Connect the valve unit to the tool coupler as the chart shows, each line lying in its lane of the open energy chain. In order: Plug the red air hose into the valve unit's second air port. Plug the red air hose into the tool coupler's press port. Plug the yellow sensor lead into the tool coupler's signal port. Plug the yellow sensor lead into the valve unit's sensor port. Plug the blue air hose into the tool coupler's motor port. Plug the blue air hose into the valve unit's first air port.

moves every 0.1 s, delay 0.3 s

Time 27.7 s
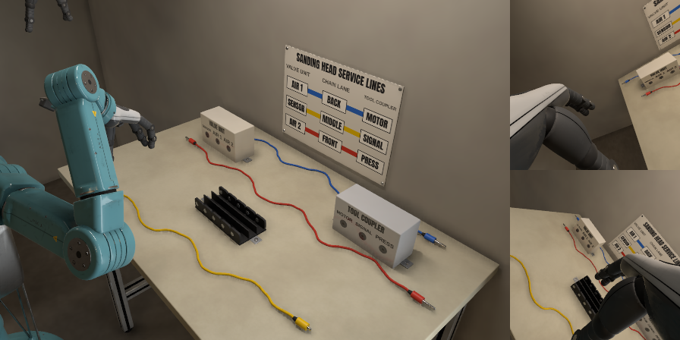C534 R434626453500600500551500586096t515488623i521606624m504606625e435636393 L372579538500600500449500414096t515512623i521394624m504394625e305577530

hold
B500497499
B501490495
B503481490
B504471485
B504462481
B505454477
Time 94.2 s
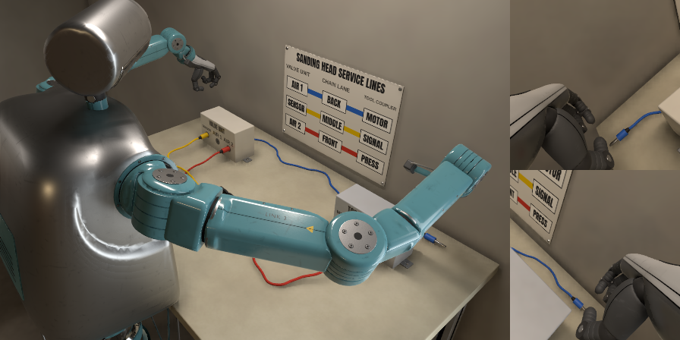C534 R602659445485598512563500578018t517524606i517570608m506544574e539623377 L460661617500600500423500436014t517474607i517432608m506457574e384622559

Rt499481512i500517510
Rt502482506i501513504
Rt503487501i501509500
Rt501493499i501507499
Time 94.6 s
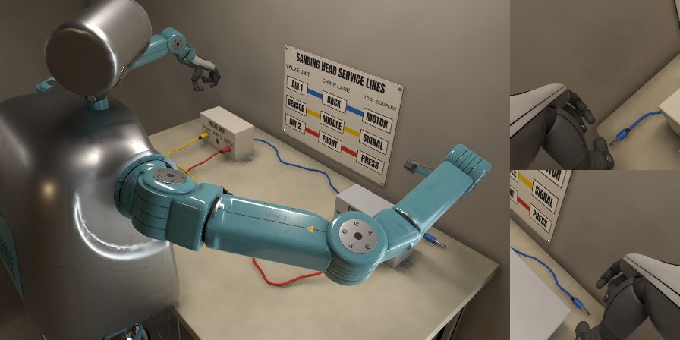C534 R602659445485598512563500578047t515506621i514592623m506544574e539623377 L460661617500600500423500436014t517474607i517432608m506457574e384622559

Rt499496499i500504499
hold
hold
hold
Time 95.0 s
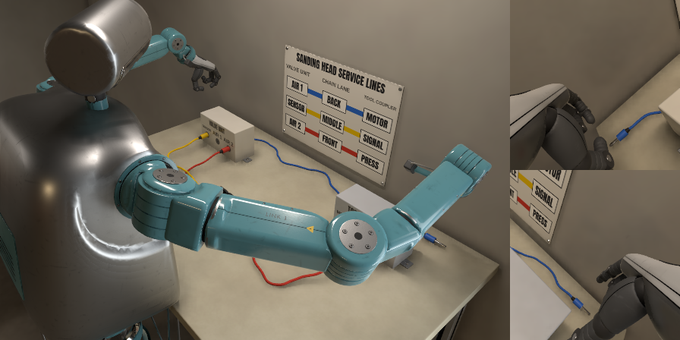C534 R602659445485598512563500578069t516490624i516605624m506544574e539623377 L460661617500600500423500436014t517474607i517432608m506457574e384622559

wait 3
R501503501 L501501501
R504513503 L506502504
R507525506500499500500 L511504509500499500500
R510536509 L516505513
R511541510500499500500 L518508515500499500500
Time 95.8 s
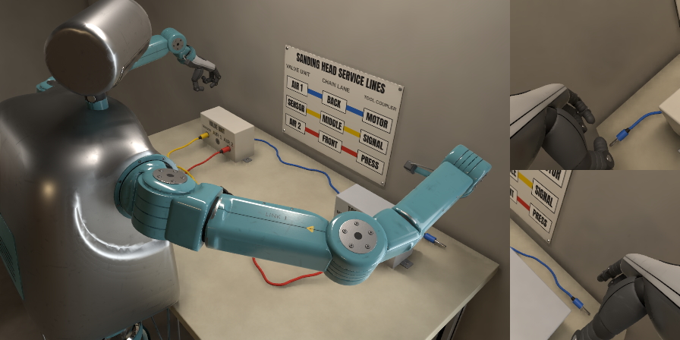C534 R603661445485598512563500578072t515488623i515606624m506544574e540623378 L461661617500600500423500436014t517474607i517432608m506457574e385622559

R509539508 L515513512500499500500
R507531505 L510519508
R503522502 L504521504
R501516501 L501521501
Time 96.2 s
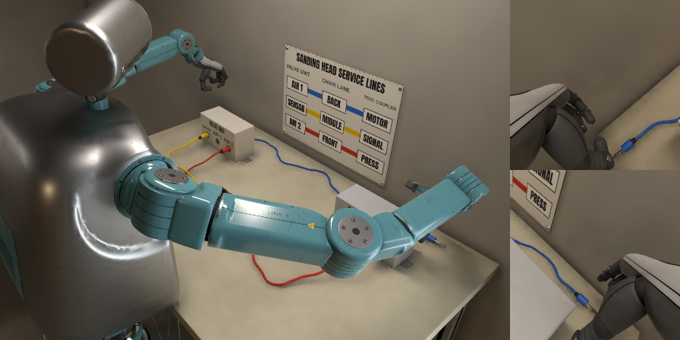C534 R607677449484598512561500579072t515488623i515606624m506544574e540629388 L468665623500600499424500435014t517474607i517432608m506457574e397623559

R500514500 L500521499
R500514500 L500521500
R500513500 L500521500
R500512500 L500520500
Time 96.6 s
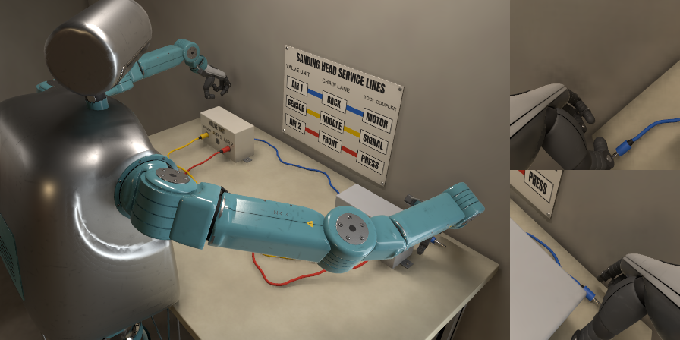C534 R608685450484598512561500579072t515488623i515606624m506544574e539632392 L469673624500600500424500435014t517474607i517432608m506457574e399626558

R499510499 L500520500
R497507498500499500500 L500520500
R496504497 L500519500
R494501496 L500517500
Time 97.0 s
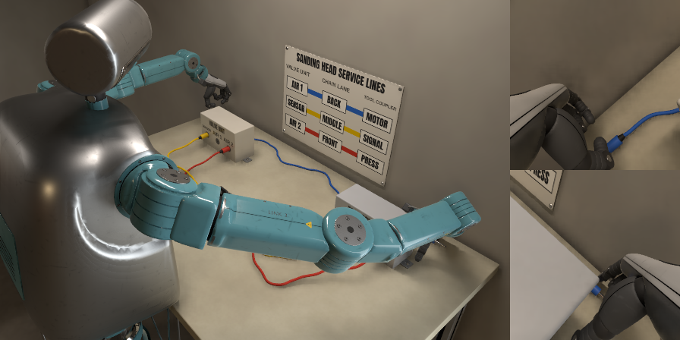C534 R607690450484598512561500579072t515488623i515606624m506544574e538634393 L469682624500600500424500435014t517474607i517432608m506457574e400630557

R494500495 L500517500
R493500495 L500517500
R493500495 L500517500
R494500496 L500515500
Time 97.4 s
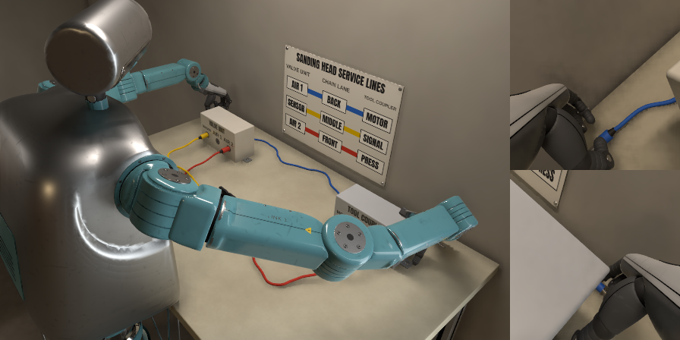C534 R605691448484598512561500579072t515488623i515606624m506544574e538635388 L469690624500600500424500435014t517474607i517432608m506457574e402633556

L500509500
R499500500
hold
hold
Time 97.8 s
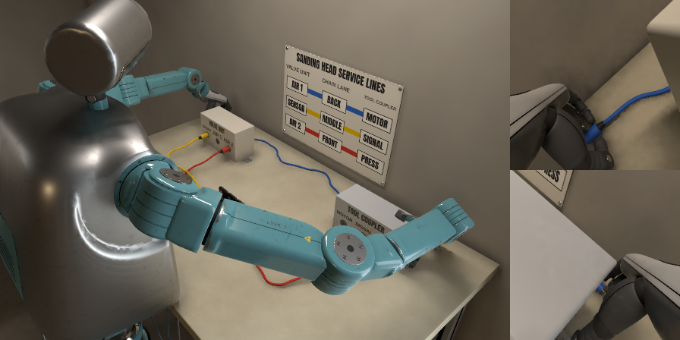C534 R603691446484598512561500579072t515488623i515606624m506544574e537636384 L469696624500600500424500435014t517474607i517432608m506457574e405635555

hold
R500491500
R500480500e502489493
R500467499
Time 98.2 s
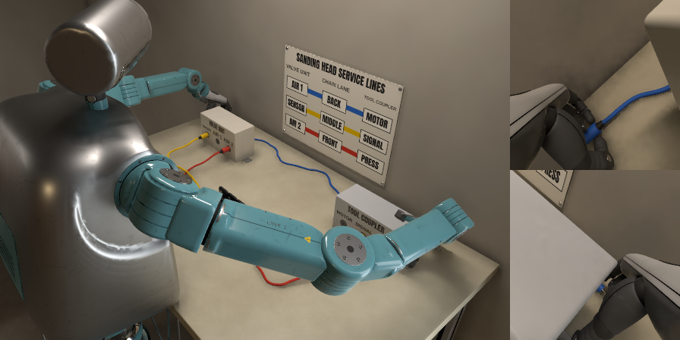C534 R603691447484598512561500579072t515488623i515606624m506544574e537636384 L469696624500600500424500435014t517474607i517432608m506457574e405635555

R500459500
R500456500
R501458501500501500500
R504468503501503501500
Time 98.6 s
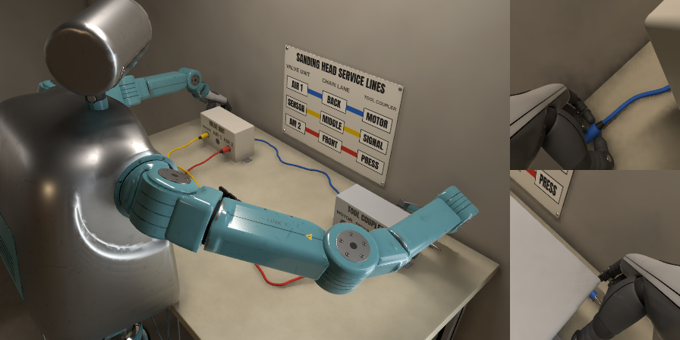C534 R603679446484598512561500579072t515488623i515606624m506544574e538631380 L469696624500600500424500435014t517474607i517432608m506457574e405635555

R508479507502506502500
R513490511503509504500
R516497513504511504500
R515500512504510504500
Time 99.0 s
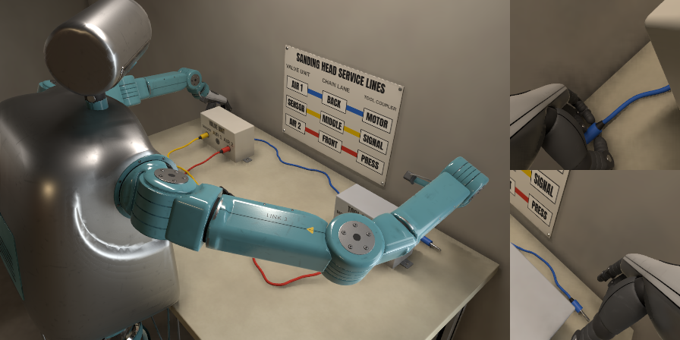C534 R605665448484598514564500577072t515488623i515606624m506544574e540625381 L469696624500600500424500435014t517474607i517432608m506457574e405635555

R511501509503508503500
R506500505501505501500
hold
R501500500
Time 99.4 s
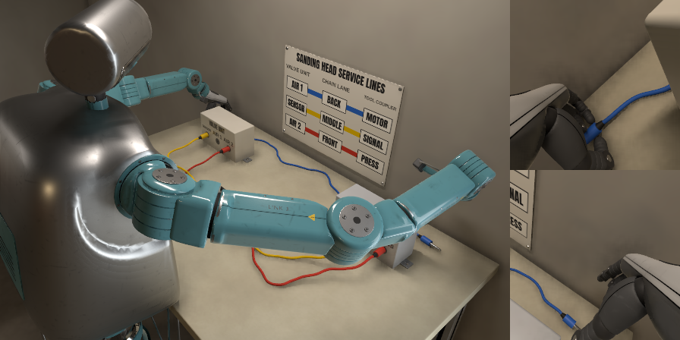C534 R610664453480596522574500567072t515488623i515606624m506544574e541624390 L469696624500600500424500435014t517474607i517432608m506457574e405635555

hold
hold
R500511501501502500500t500505501i500495501
R500523501501504500500t500510501i500489502
R500536501500506500500t500511501i500489501
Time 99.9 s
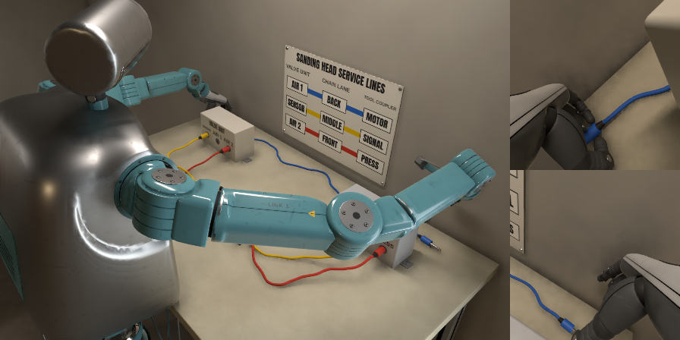C534 R611664453481596522576500565072t515488623i515606624m506544574e541624391 L469696624500600500424500435014t517474607i517432608m506457574e405635555

R499543503500507500500t500511499i500488497
R498543505500506500500t500511494i500488491e495517501
R497538505500504499500t500512487i500487484e496514503
R497531505t501512484i501488485e496512505
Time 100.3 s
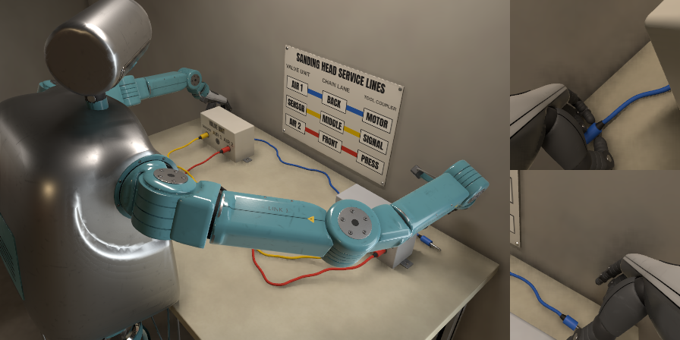C534 R611675454482595524580500560056t515498624i515595625m506544574e539630390 L469696624500600500424500435014t517474607i517432608m506457574e405635555

R496525505t501510487i501490491
R496522505t501510493i501490497
R496518505t501509497i501494499
R498511503t500505499i500495500
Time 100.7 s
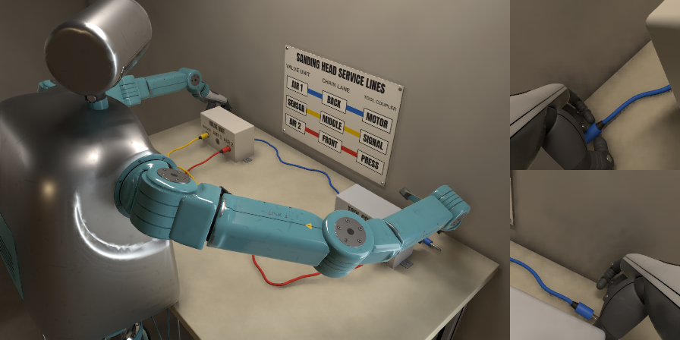C534 R610690456484596525582499557031t516515611i516578609m506544574e538636393 L469696624500600500424500435014t517474607i517432608m506457574e405635555

Ri500497500
hold
hold
R499502500t500499500
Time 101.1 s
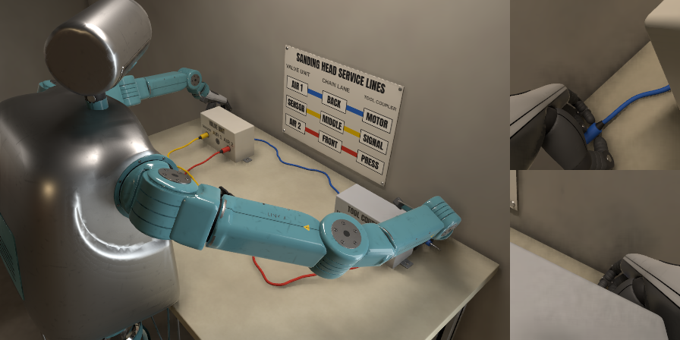C534 R609695458484596525582499557018t517523606i517570608m506544573e537638394 L469696624500600500424500435014t517474607i517432608m506457574e405635555

Rt501502499i501496498m500500501
Rt501506498i501493497m500500498
Rt501509497i502491496m500500497
Ri501494498m500500497
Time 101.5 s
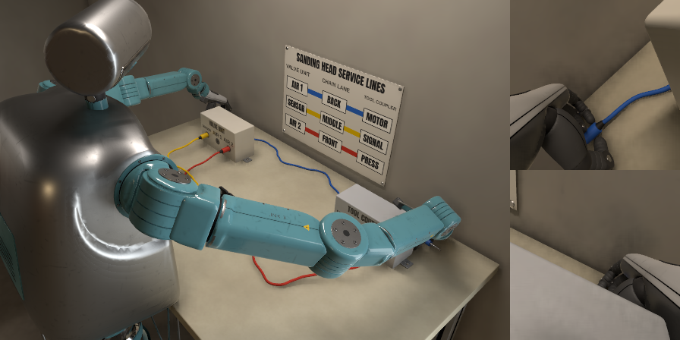C534 R609695458484596525582499557018t516523606i517568608m506544573e537638394 L469696624500600500424500435014t517474607i517432608m506457574e405635555

Rt500498502i499506503m500500503
Rm500499505
Rt500497502i500501502m500500505 Lt500496500i500504500
R500502500t500504499i501493498m500501500 Lt500495500i500505500
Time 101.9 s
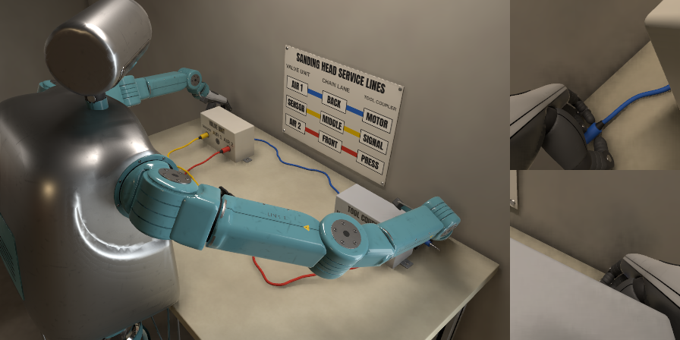C534 R609696458484596524582499557006t518531604i519560604m507544570e537638394 L469696624500600500424500435014t517474607i517432608m506457574e405635555

R500504500t501509497i502488496m500500497
Rt501510496i502490495 Li501505500
Rt501509497i501492497m500500497 Li501505500
Rm500500497 Lt500499500i501505500
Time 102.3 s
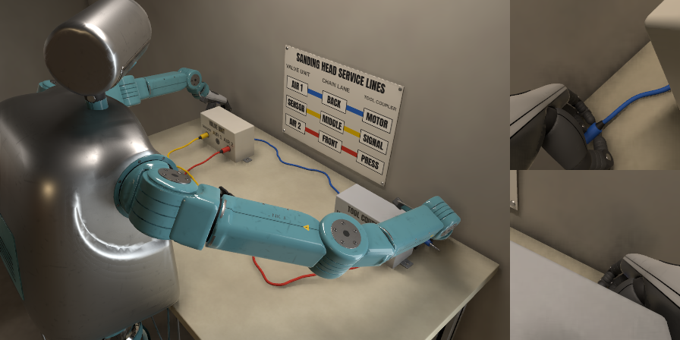C534 R609696458484596525582499557008t518529606i518561606m507544572e537638394 L469696624500600500424500435009t518470607i518436608m506457574e405635555

Rt501509497i501493498m500500497 Lt500498500i500505500
R500501500i501492497m500500497 Lt500499499i500502499
R501495498t500508497m500500497 L500493500t501495497i501505497m500500497
R503485496i502491496 L500483500t501491495i502508495
